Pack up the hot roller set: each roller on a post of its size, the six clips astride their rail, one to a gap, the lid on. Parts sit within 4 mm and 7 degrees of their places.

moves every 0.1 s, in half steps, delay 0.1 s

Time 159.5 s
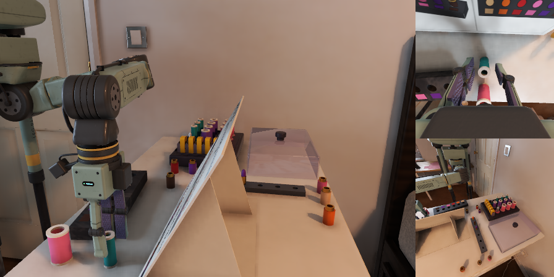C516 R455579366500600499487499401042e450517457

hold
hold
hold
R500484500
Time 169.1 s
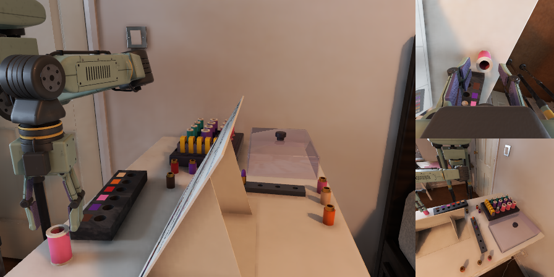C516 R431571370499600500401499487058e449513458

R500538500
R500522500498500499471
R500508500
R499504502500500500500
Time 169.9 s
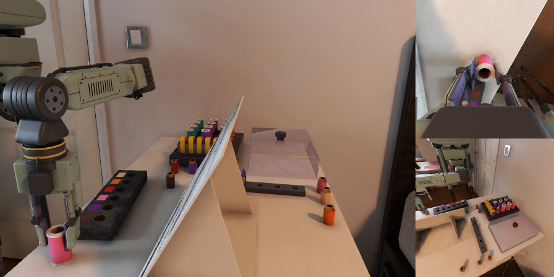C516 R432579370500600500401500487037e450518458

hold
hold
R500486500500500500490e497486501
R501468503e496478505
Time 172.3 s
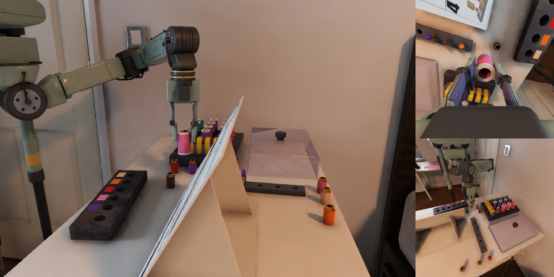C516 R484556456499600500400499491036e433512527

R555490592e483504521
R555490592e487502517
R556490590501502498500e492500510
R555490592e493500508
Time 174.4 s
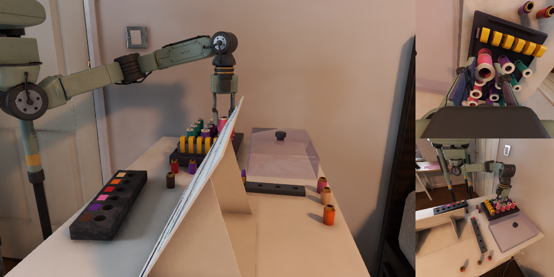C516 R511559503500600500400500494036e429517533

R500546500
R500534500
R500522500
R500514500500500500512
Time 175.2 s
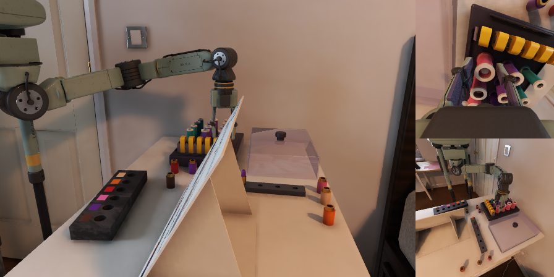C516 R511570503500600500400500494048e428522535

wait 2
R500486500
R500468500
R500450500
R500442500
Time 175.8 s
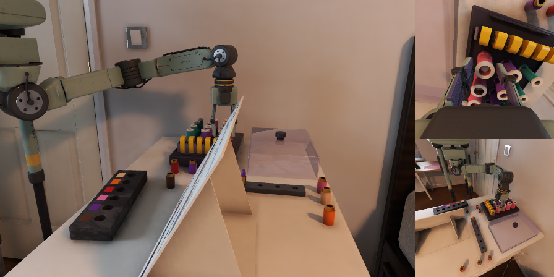C516 R511566503500600500400500494048e428521535

R500454500e502470490
R500470500
R500486500
hold
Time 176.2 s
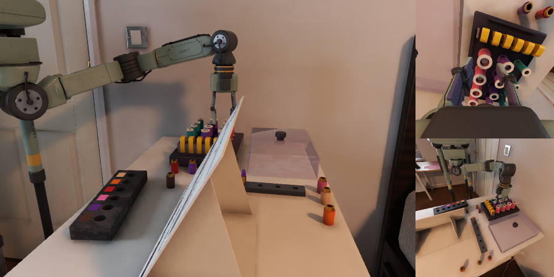C516 R511556503500600500400500494048e429515533

hold
B502500500
B509501500
B522504500
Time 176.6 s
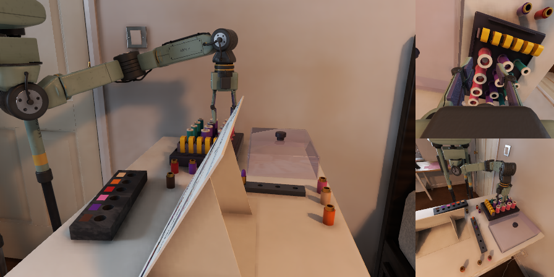C516 R512556503500600500400500494048e429515533

B537506500
B549508500
B555509500
B554510500
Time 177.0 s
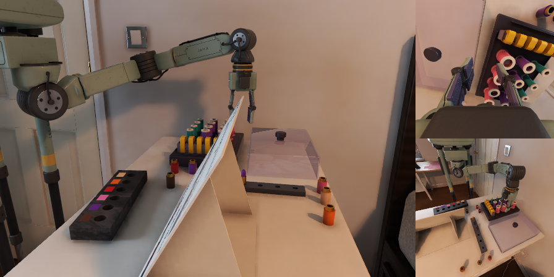C516 R530556503500600500400500494048e444515533

B549509501
B542507501
B527504500
B512502500
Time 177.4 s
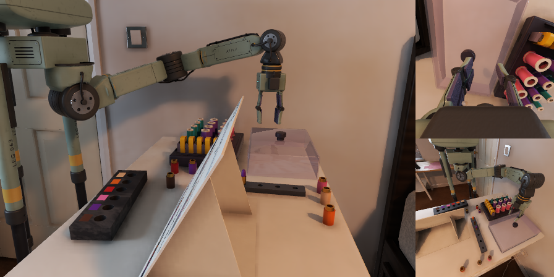C516 R549556503499600500400499494048e466515533

hold
hold
hold
hold
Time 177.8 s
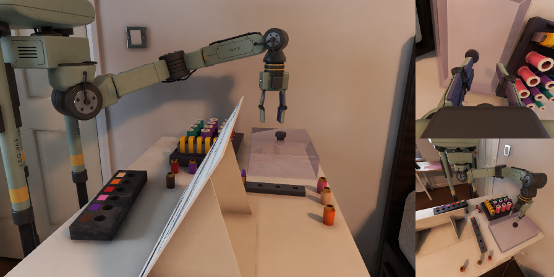C516 R551556503500600500400500494048e469515533

hold
hold
R510490497500500500508
R522484493500498500500
R534498489500496500500
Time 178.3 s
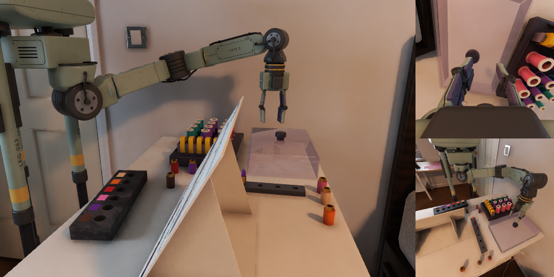C516 R552556503500600500400499494048e469515532

R540518490501496498500
R531522492
R517518496
R507508498
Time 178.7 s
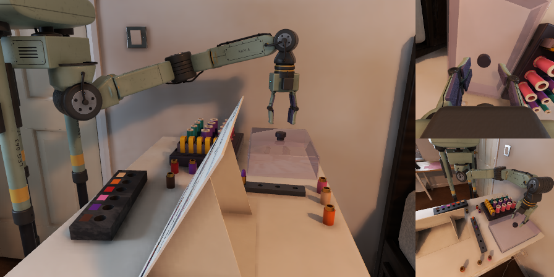C516 R559556501500600500400500491056e475516525

hold
hold
R500500500
hold
hold
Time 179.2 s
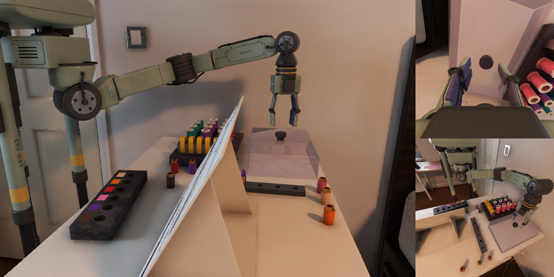C516 R561558501500600500400500491056e476517525

hold
hold
R497500501
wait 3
R495510502
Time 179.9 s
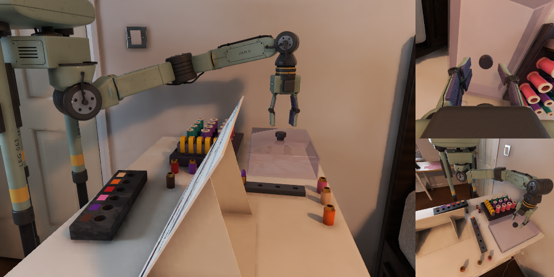C516 R560558501500600500400500491056e475517525

R492522505499498502500
R494538504e496514511
R499548502e496516509
R500538500
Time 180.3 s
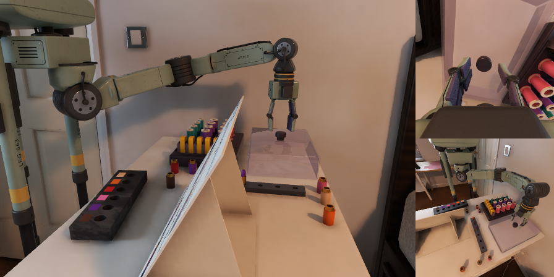C516 R559563502500600500400499490056e474519527

R500520500500500500471
R500508500
R500504500
R500502500
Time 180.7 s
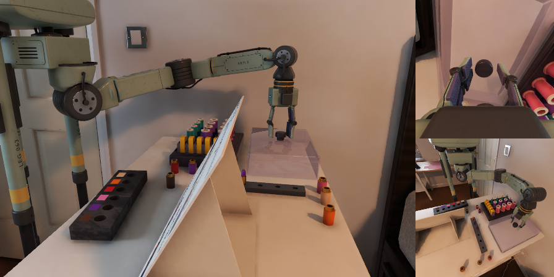C516 R559568502499600500400499490049e474521528

hold
hold
hold
hold
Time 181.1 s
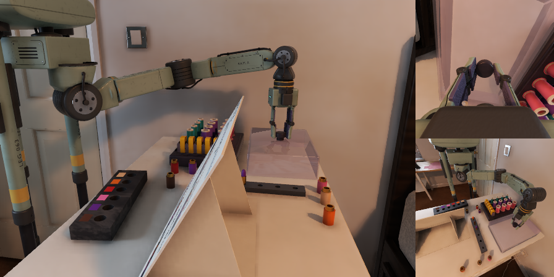C516 R559569502500600500400500490035e474521528

hold
R500486500500500500490
R498466499
R496432500
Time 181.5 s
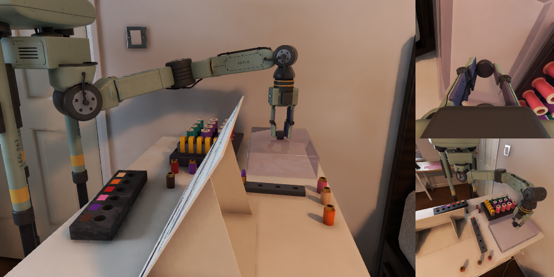C516 R559567502499600500400499490034e474521528

R490406503
R476396508501502498500e485446501
R456404515e469446518
R431428523e449462543
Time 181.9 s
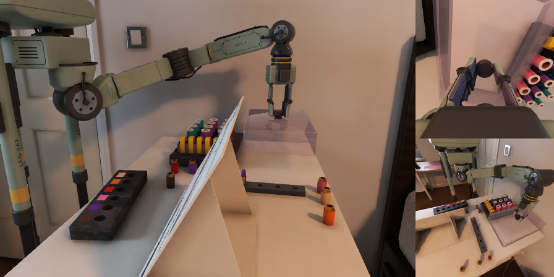C516 R555548503500600500400500491034e473513527

R412450529499502502500e434478560
R402476531e425492568
R397490534e417496567
R395498533e405480558
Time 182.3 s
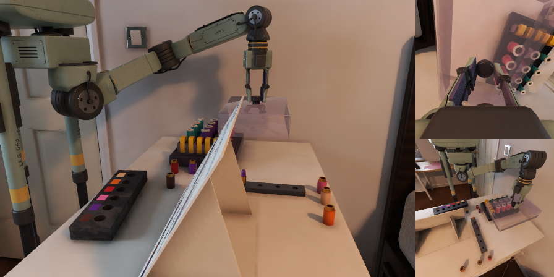C516 R536539509501600500400501492034e459507539

R397498534e401480552
R398498532499502502500e406490545
R402498531e412502539
R418498524e427508530
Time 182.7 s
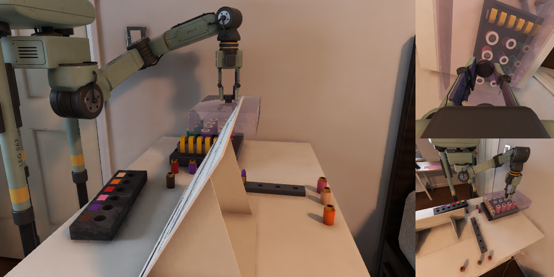C516 R513539516501600500400501493034e437504552

R436498521e443508521
R456500513e461504513
R473500509
R488498504
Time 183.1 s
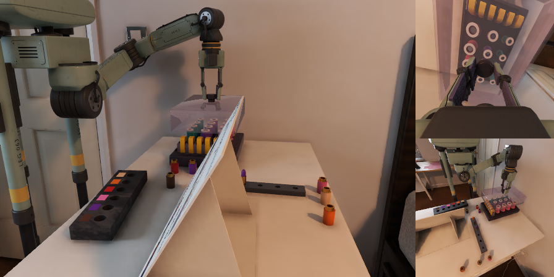C516 R501539520500600500400500493034e424506557

hold
hold
hold
hold
R500506500
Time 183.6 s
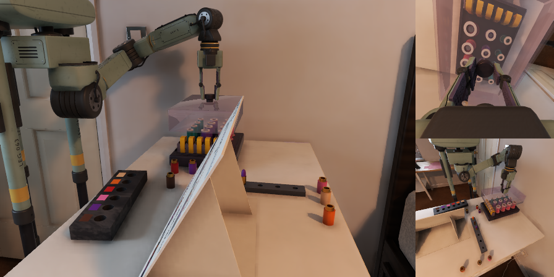C516 R500539520500600500400500493034e422506557

R503514499
R503530497
R503542497
R503550497e494510504
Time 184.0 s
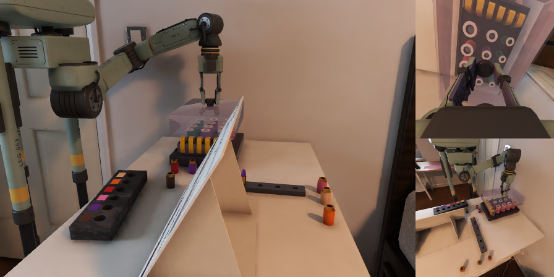C516 R500544520500600500400500493034e423508558

R501552498e485488499
R498544499e487492499
R500536500e495504502
R500524500
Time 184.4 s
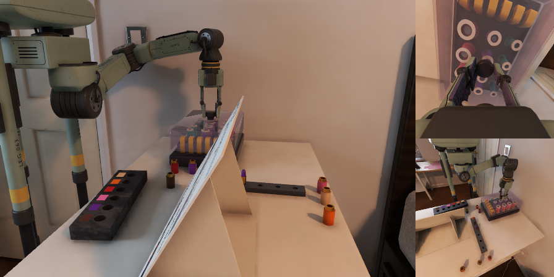C516 R501556520500600500400500493034e421509559

R500514500
R500506500
R500502500
hold
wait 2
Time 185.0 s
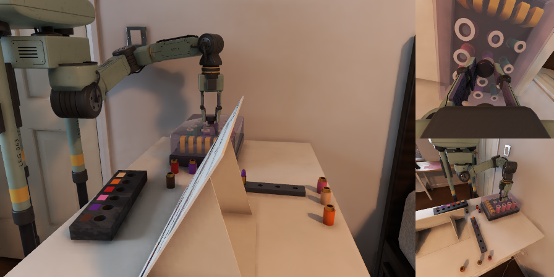C516 R501559520500600500400500493034e421511559

hold
hold
R500506500500500500511
hold
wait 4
